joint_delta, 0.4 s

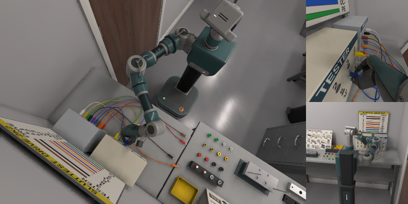R joints 98 18 -96 74 -126 101 -26, 713 -96 123, 56 7 -82, 0 -100 -8, 2, tips 18 35 124, 16 60 126, 7 45 62, -10 43 56, -22 42 51. Torso joints 598. Base. Camera 704 -1 1003, -28 -11 -95, -55 84 6

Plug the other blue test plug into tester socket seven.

R500501500501500500500508t499494500i499505500m500500504r500499502l500500503
